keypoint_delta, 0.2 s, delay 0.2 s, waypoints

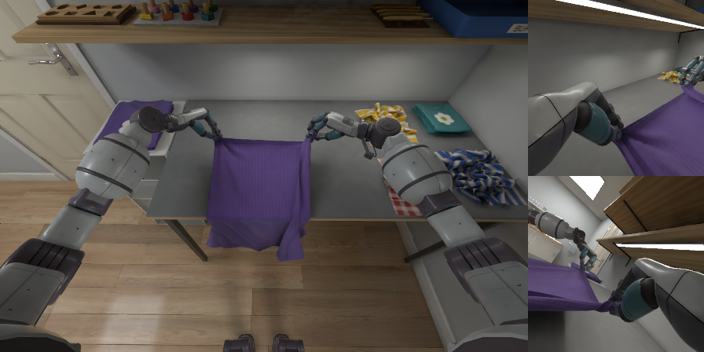R 190 573 615, -64 72 28, -64 -70 31, 0, tips 21 48 154, 31 63 155, 7 63 153. L -189 580 617, 54 84 1, -34 22 -91, 0, tips 18 -49 153, 30 -61 155, 3 -61 155. Base. Head 0 54. Camera 1488, 0 81 58, 100 0 0

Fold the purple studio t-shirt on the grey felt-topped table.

R493515534515509503513511505t505540481i497473487m500489495 L502519531495503506497501514t508460481i497527487m504512493 B500500500 E500500
